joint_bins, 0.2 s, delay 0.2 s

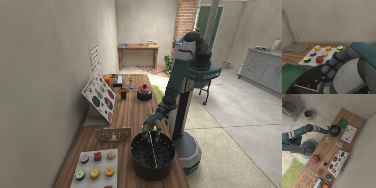R joints 69 62 92 -37 61, 352 -653 996, 70 -35 -62, -40 -91 7, 20, tips 15 29 124, 24 64 125, 6 65 125. Torso joints 796. Base. Camera 699 -927 1488, -75 44 -48, 50 87 2

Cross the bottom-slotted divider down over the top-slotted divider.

127 125 125 136 102 57 128 128 128 128 128 128 128 128 128 128 128 128 128
